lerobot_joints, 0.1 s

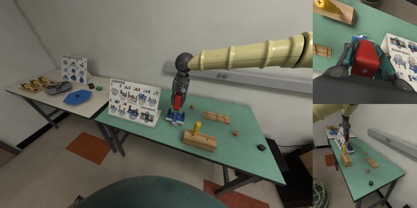R joints 123 26 68 112 115 74 -100, 631 23 255, 1 0 -100, 7 100 1, 42. Torso joints 603. Base. Camera 131 22 659, 72 20 -66, 26 -97 0
{"j1.pos": 122.9, "j2.pos": 26.3, "j3.pos": 67.6, "j4.pos": 111.5, "j5.pos": 115.0, "j6.pos": 74.0, "j7.pos": -99.9, "grip.pos": 37, "t1.pos": 602.9, "forward.pos": 0.0, "left.pos": 0.0, "turn_left.pos": 0.0}

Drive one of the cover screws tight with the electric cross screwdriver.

{"j1.pos": 122.6, "j2.pos": 26.3, "j3.pos": 67.4, "j4.pos": 111.8, "j5.pos": 114.5, "j6.pos": 73.6, "j7.pos": -99.7, "grip.pos": 28, "t1.pos": 602.9, "forward.pos": 0.2, "left.pos": 0.0, "turn_left.pos": 0.0}
